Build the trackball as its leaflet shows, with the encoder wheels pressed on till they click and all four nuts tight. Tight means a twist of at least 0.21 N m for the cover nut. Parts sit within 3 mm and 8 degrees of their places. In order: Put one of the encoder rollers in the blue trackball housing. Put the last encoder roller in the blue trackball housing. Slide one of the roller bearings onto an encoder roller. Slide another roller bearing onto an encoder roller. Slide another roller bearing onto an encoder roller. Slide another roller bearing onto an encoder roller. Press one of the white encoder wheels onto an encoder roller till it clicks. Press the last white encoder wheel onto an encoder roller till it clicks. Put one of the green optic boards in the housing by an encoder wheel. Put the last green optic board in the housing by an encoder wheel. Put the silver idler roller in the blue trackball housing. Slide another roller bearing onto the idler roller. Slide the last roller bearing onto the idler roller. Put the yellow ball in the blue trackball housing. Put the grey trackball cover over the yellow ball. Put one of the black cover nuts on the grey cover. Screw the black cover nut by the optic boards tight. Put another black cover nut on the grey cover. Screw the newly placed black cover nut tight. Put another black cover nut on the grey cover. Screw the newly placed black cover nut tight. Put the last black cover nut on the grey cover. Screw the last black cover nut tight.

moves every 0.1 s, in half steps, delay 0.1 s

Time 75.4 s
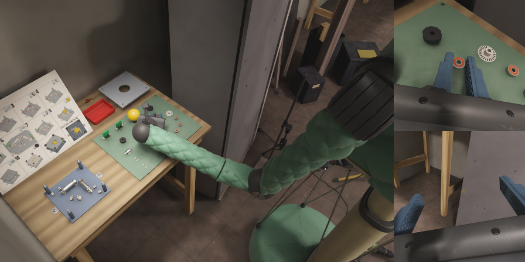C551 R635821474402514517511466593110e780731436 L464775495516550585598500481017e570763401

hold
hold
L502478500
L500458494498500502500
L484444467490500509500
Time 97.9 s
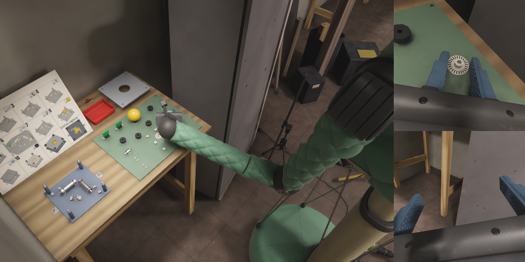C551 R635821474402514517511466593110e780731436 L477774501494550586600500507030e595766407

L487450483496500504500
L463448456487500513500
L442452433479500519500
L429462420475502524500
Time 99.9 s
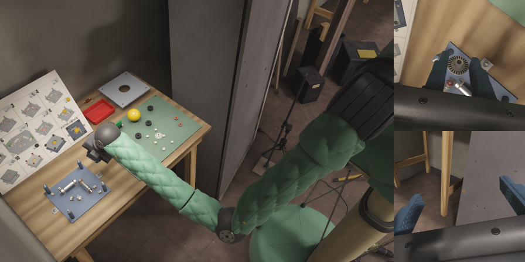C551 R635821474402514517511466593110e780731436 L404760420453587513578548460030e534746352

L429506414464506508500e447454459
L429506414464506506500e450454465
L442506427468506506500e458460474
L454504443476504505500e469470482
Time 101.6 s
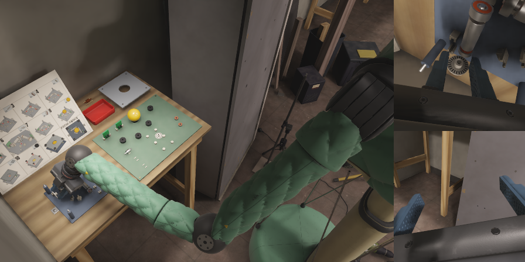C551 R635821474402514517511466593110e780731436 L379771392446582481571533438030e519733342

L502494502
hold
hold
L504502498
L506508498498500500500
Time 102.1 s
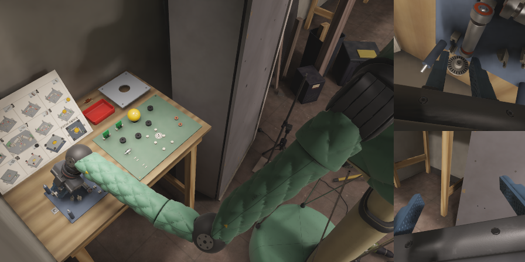C551 R635821474402514517511466593110e780731437 L379771392446582481571533438030e519733343

L506508498
L504502500
L506498504
L509496510
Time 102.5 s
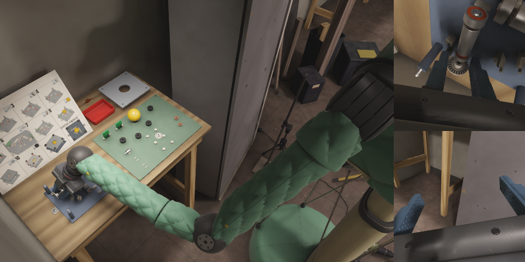C551 R635821474402514517511466593110e780731436 L380773392446582480571532438030e520734343

L511496511
L511496509
L508496506
hold
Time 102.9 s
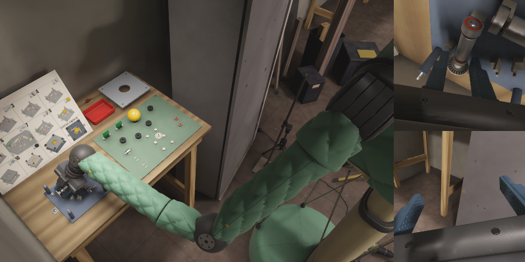C551 R635821474402514517511466593110e780731437 L381773394446582480571532438026e521734343

hold
hold
L502494502
hold
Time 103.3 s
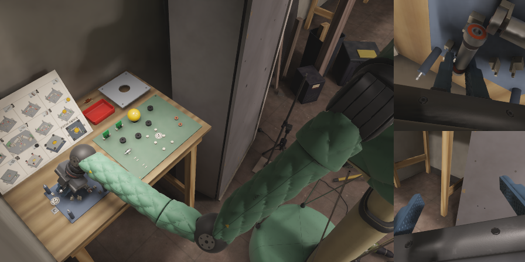C551 R635821474402514517511466593110e780731437 L381773394446582480571532438018e521734343

L502494502502500500519
hold
hold
hold
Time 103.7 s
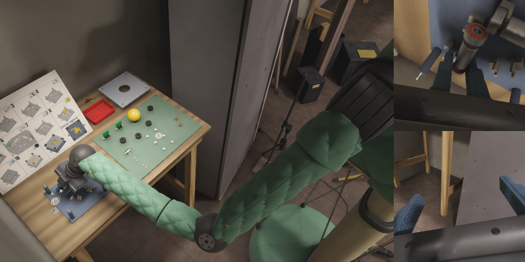C551 R635821474402514517511466593110e780731437 L381773394446582481571532438037e521734343

hold
L504490500
L508480502
L510474501
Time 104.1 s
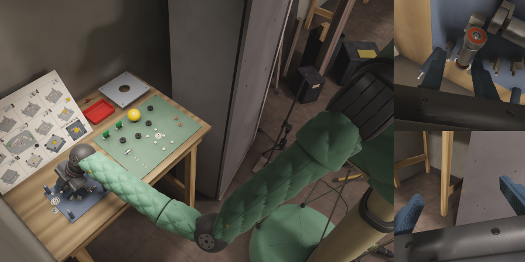C551 R635821474402514517511466593110e780731436 L382772394446582481571532438037e521734343

L510472503498500500540
L508470504494512492540e485482485
L506464506487532483540e468462474
L504464504482544475526
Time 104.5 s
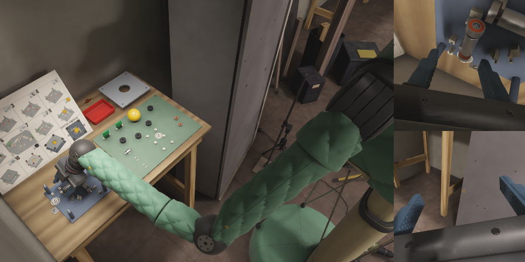C551 R635821474402514517511466593110e780731437 L383766395449584482566525429077e518731339

L504468506482548471500
L506474506482550471500
L506478506484552473500
L506486506486552473500
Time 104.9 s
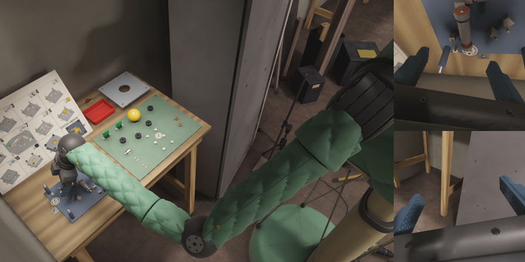C551 R635821474402514517511466593110e780731437 L384761397461591487538503408084e510721335

L506492506488552473500
L506496508490552475500
L504496506493554476500
L504498506495554476500
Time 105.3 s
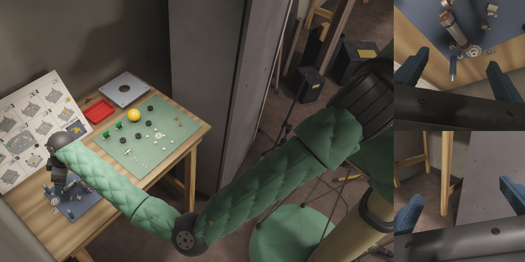C551 R635821474402514517511466593110e780731437 L384761398476597492499492400084e504713335

L506500504497554478500
L506504506499556478500
L508510508499556478500
L506514508501554480500
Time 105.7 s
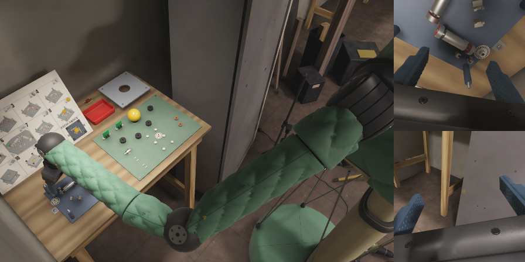C551 R635821474402514517511466593110e780731437 L385763399490599497459493409084e499709336

L506522506503556480500
L504532504503540486500
L504542502502520494500
L504538500
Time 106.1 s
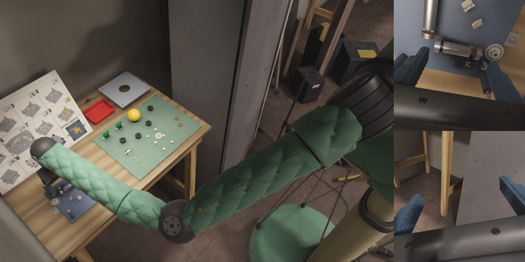C551 R635821474402514517511466593110e780731437 L385770400500600500434500425084e497708341

L504518500500500500460
L504502500500498500460
L504498500500498500460
L502496500498500500460
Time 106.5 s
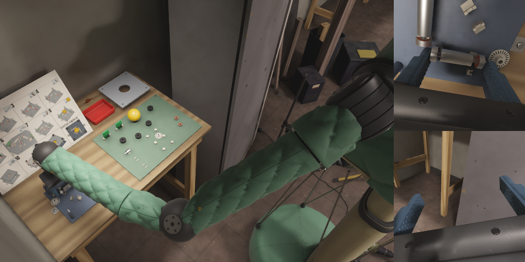C551 R635821474402514517511466593110e780731436 L386773400500600501434501425072e497709342

L502496498498500500490
L502496500500500502490
L504496502500500502490
L506496502
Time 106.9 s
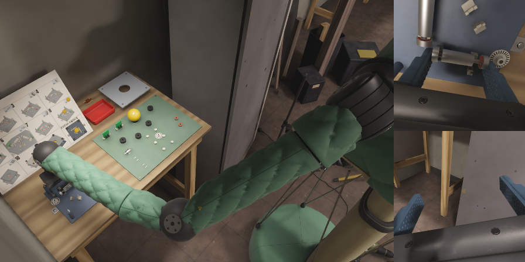C551 R635821474402514517511466593110e780731437 L386773400500600500434500425072e497709342

L506496504
L506496504
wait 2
L504496500
L502496500
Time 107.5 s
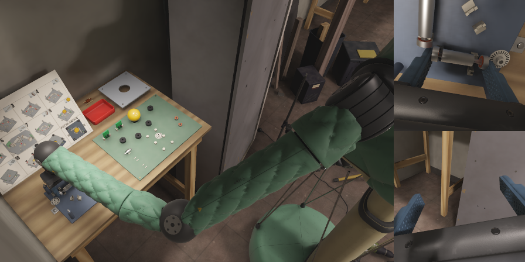C551 R635821474402514517511466593110e780731437 L386773400499600500434499425072e497709341

L500496500
L500496502
L498496502500498500500
L498496504
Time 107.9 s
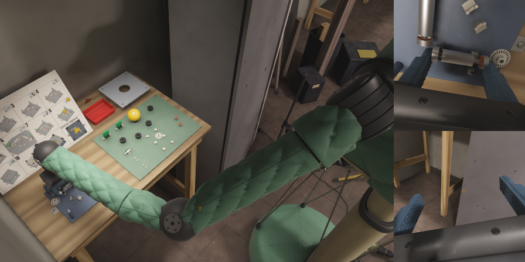C551 R635821474402514517511466593110e780731437 L386773401500600500434500425072e497709342

L498494504500498500500
L498494502
L500494500500498502500
hold
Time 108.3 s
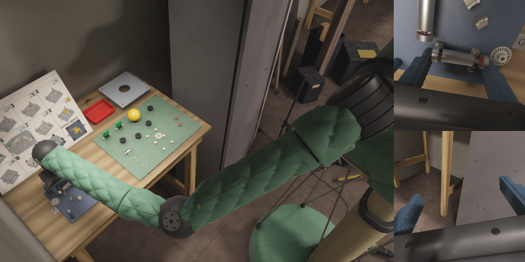C551 R635821474402514517511466593110e780731436 L384773401500600500436499424072e497709344

L504494500
hold
hold
L502498500
hold
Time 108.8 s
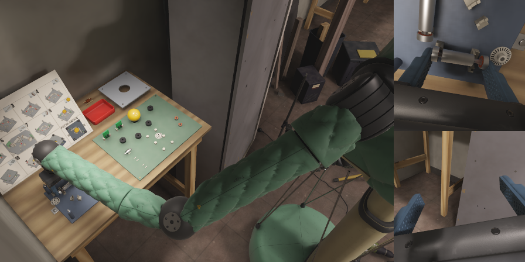C551 R635821474402514517511466593110e780731436 L385773401499600500436499423072e497709343

L504498500
L504498500
L502500500
L502500500
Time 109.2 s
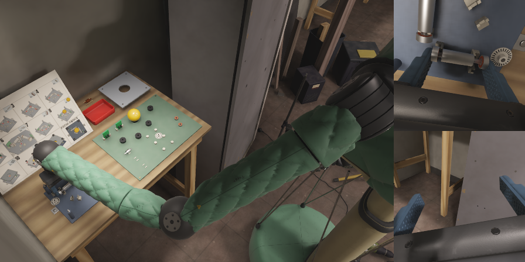C551 R635821474402514517511466593110e780731436 L385774401499600500436499423072e497709344

hold
hold
L502498500500500500510
L502498500500500500504
hold
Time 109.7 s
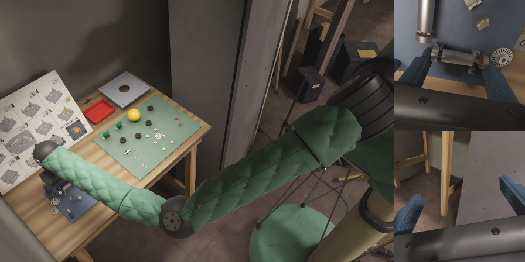C551 R635821474402514517511466593110e780731436 L385774401499600499436499423077e497709344

hold
hold
hold
hold
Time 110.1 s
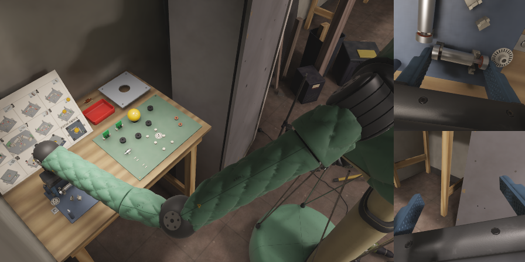C551 R635821474402514517511466593110e780731436 L385774401499600499436499423075e497709344

hold
hold
hold
L502486500
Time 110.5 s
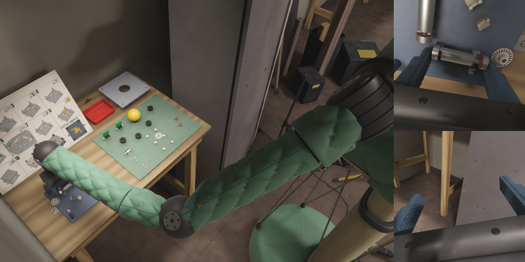C551 R635821474402514517511466593110e780731436 L385774401499600499436499423075e497709344

L504478500
L508476496502502500500
L516482493502504498500
L516488497
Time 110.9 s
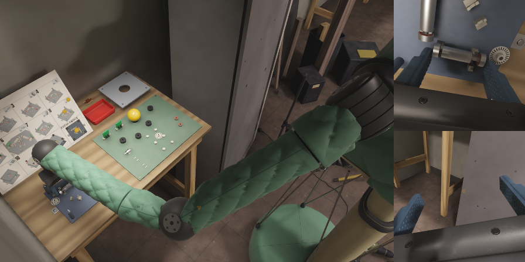C551 R635821474402514516511466593110e780731437 L386771400500600500435500424076e497708341

L512494503
L508498506
L508498508
L508496508
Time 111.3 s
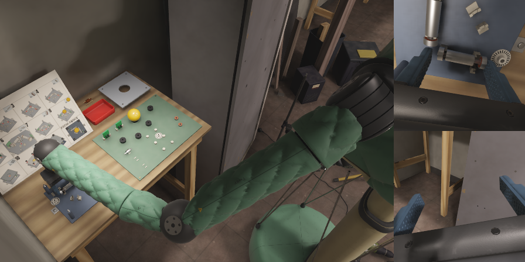C551 R635821474402514517511466593110e780731437 L387771402500600500435501424076e498709341

L508496506
hold
hold
L502494500
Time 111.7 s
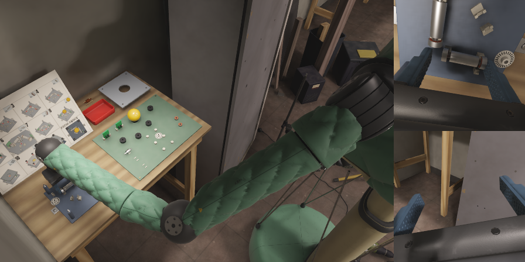C551 R635821474402514517511466593110e780731436 L388771402500600500434501424076e498709341

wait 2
L502494498
L500486496
L500464496
L498448494500504500460
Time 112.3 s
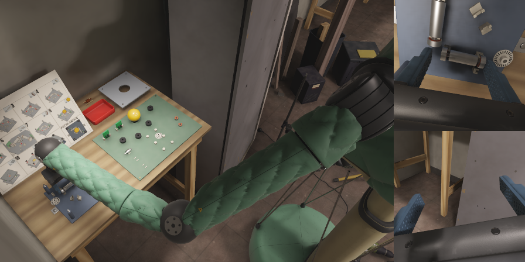C551 R635821474402514517511466593110e780731437 L387770402501600500434501424076e497708340

L487462477500524500460
L471488456500546500460
L465504446500556502462
L465508448500554502500
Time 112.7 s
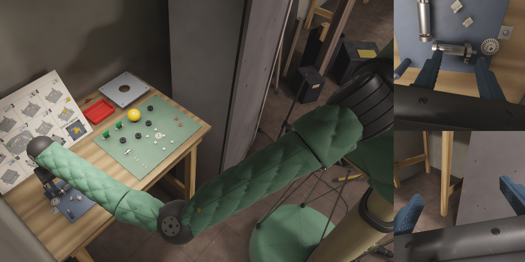C551 R635821474402514517511466593110e780731436 L383765395501600500419501441036e495703338

L471522458500544500500
L482532471500532500500
L493524486
hold
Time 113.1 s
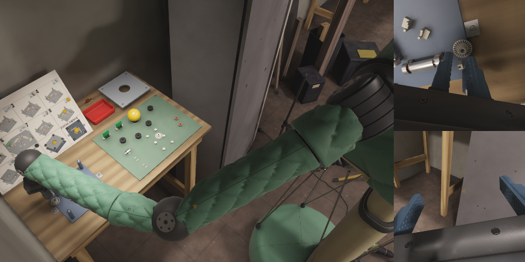C551 R635821474402514517511466593110e780731437 L377771388501600500406501467021e493701340

L504494500500500502500
L504494498
hold
hold
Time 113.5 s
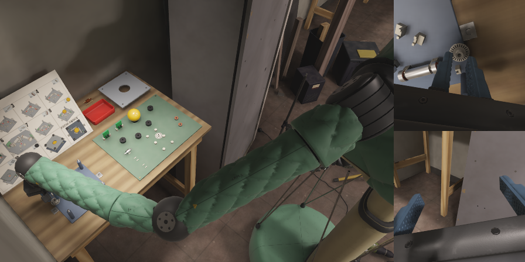C551 R635821474402514517511466593110e780731437 L377771387500600500405500468021e493701339

hold
L504514502
L504528502
L504524500
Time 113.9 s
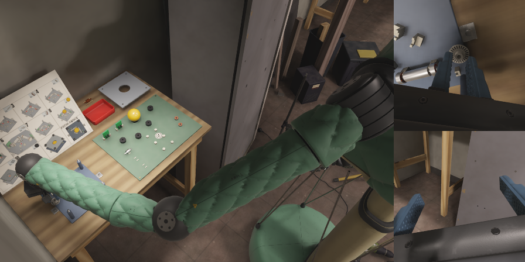C551 R635821474402514517511466593110e780731437 L377775387500600500405500468021e493702341

L502508498
hold
L504498502
hold
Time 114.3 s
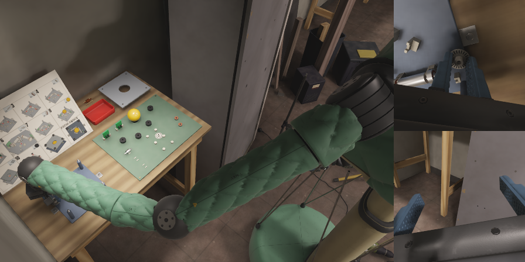C551 R635821474402514517511466593110e780731437 L377776387500600500405500467021e493702341

hold
L502494500500500500479
hold
hold
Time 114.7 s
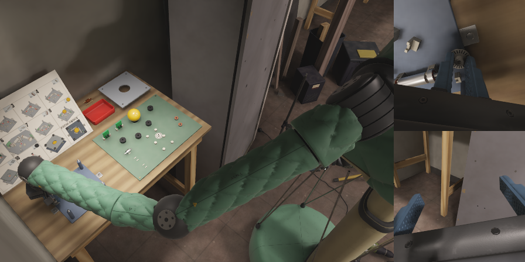C551 R635821474402514517511466593110e780731437 L377776387500600500405500467011e493702341

hold
L504492500
L504476500
L504458500
L502450498
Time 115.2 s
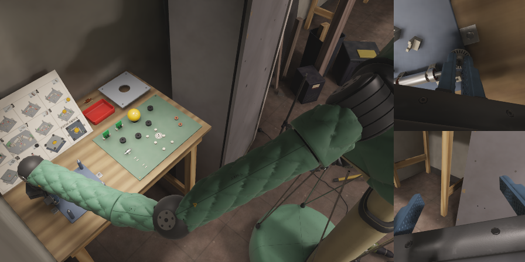C551 R635821474402514517511466593110e780731437 L377774387500600500405500468010e493701340

L506448502500498500500
L524446525500480500500
L547448551500460500500
L560458569500446500500
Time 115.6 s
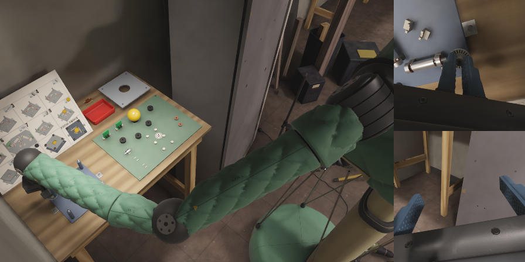C551 R635821474402514517511466593110e780731436 L380763391500600500409500458010e494701336

L564472572500442498500
L567484574500440498500
L567490574500440500500e517536517
L565494574500440500500
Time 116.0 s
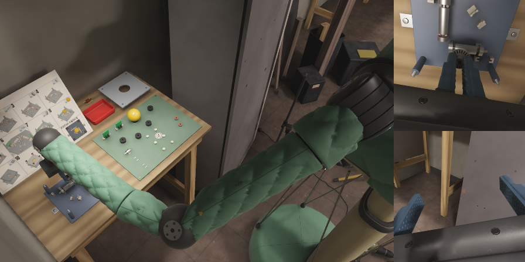C551 R635821474402514517511466593110e780731437 L393758406500600500435500424010e499708337

L567496576500440500500
L567498574500440500500
L567500574500438500500
L567512574500438500500
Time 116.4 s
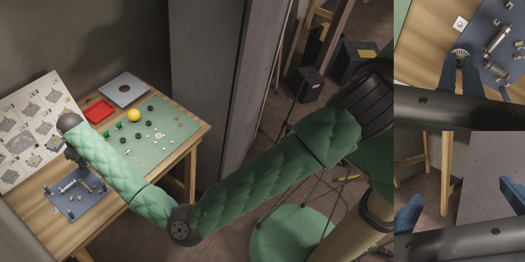C551 R635821474402514517511466593110e780731437 L407759422500600500475500403010e504718343

L565524574500442500500
L552526559500454500500
L541526546500462500500
L534524536502470500500
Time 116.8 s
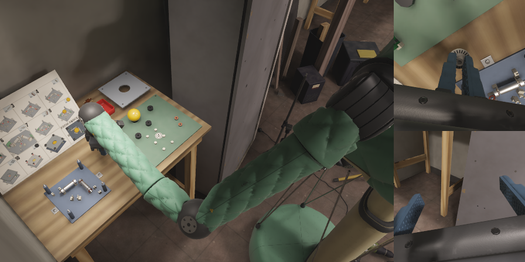C551 R635821474402514516511466593110e780731436 L419764436500600499513500401010e511728353

L530526532502474500500
L523536523500480500500
L517544517500486500500
L508528508
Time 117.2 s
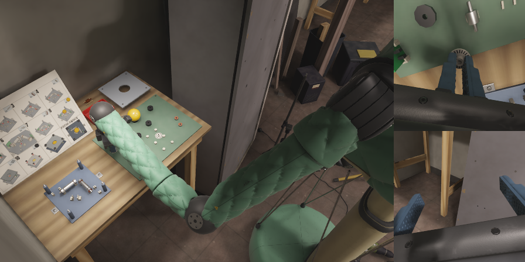C551 R635821474402514517511466593110e780731436 L424771442500600500530500405010e516734358

L504506504500498500500
hold
hold
L502500500
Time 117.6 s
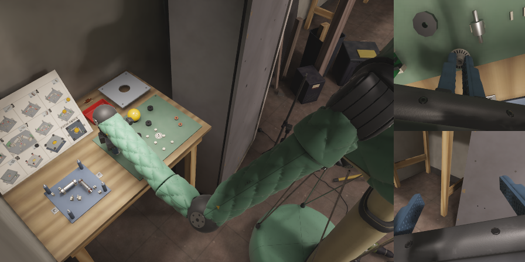C551 R635821474402514517511466593110e780731436 L425774443501600500532500405010e516735358

L502504500500500502500
L502506500
L502504500500500500512
hold
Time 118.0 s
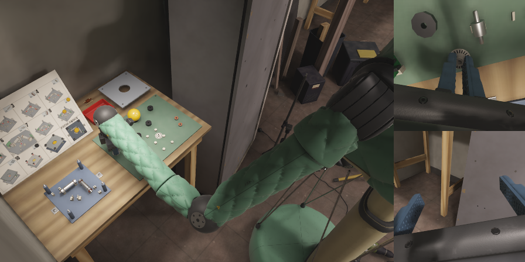C551 R635821474402514517511466593110e780731436 L424776443500600500532500405010e516735358

hold
hold
L504492498
L504474498
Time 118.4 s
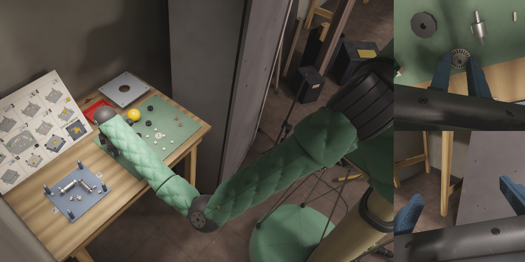C551 R635821474402514517511466593110e780731436 L425776443500600500532500405022e516735358

L502458500502498500518
L502464502517484489500
L504482502535470478500
L504492500542466471500
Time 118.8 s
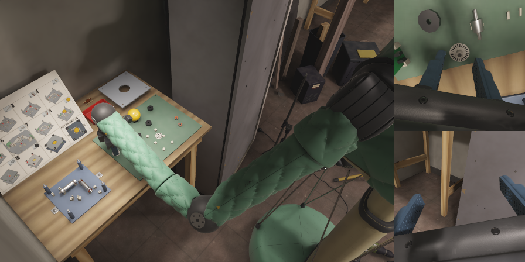C551 R635821474402514516511466593110e780731436 L425770443505599509540506408040e518737359

L504490500544466467500
L504490500542466463500
L504488502540466462500
L502486502540468460500e509510517
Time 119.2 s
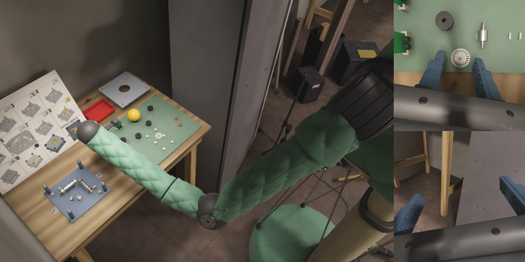C551 R635821474402514517511466593110e780731436 L425769443521590539562519424040e523741364

L502486500538472458500e500500502
L502484494535474454500e494496496
L502486496535476452500e494496502
L500502496530480458500e499500516
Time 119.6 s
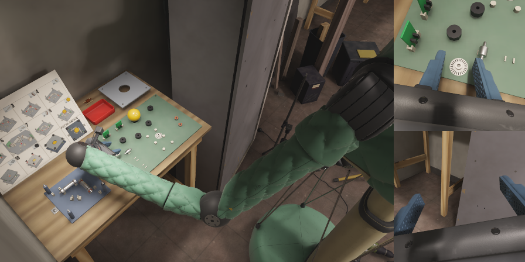C551 R635821474402514517511466593110e780731436 L425767443534565567582514445040e525743366

L500518498524486465500
L504518500515492479500
hold
hold
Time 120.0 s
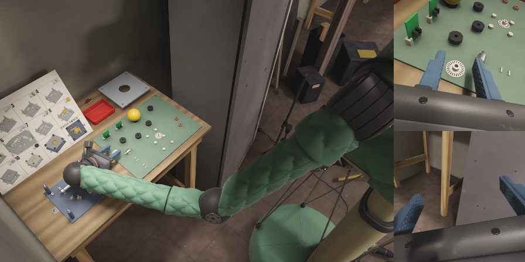C551 R635821474402514517511466593110e780731436 L424770442540542581590500456040e525744370

hold
L504514508
L507528514
L507524512
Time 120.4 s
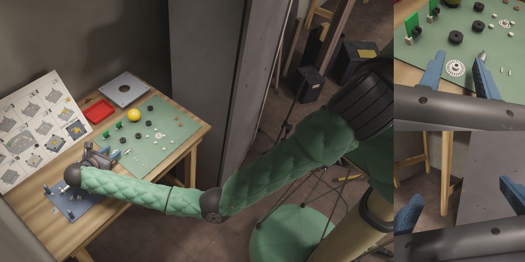C551 R635821474402514517511466593110e780731436 L425771443540542581590500456040e525744370

L504508506
hold
L504502502
hold
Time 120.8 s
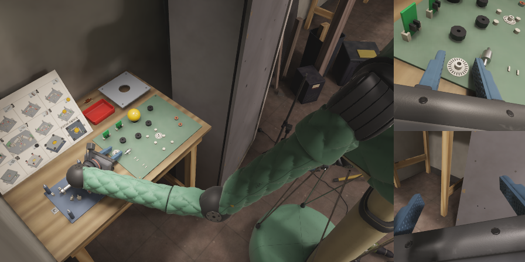C551 R635821474402514516511466593110e780731436 L425774444540542581590501456040e526744371

hold
L506502502500500498500
hold
hold
L506502504500500500460
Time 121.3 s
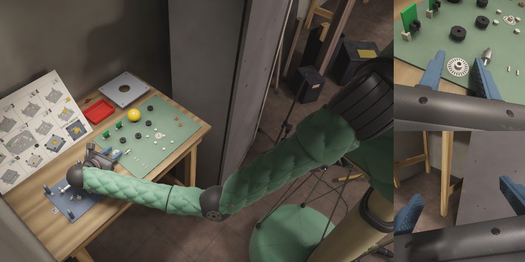C551 R635821474402514517511466593110e779731437 L425774444540542581590500456040e525743371

hold
L508502504
hold
hold
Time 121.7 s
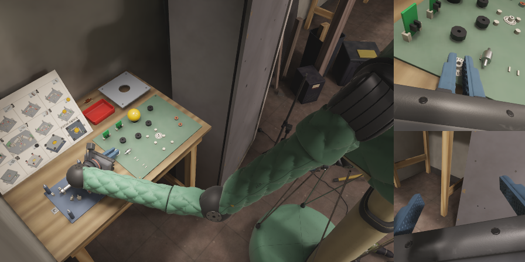C551 R635821474402514517511466593110e779731437 L425774444539542582590501456010e525744371

hold
L508502502500500498530
hold
hold
hold
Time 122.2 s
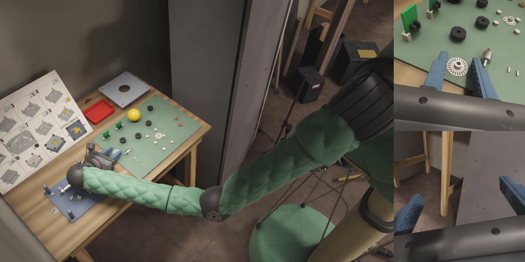C551 R635821474402514517511466593110e780731437 L425774444540542582590500456040e526744371

hold
hold
L506502502
L504496500
L502494500
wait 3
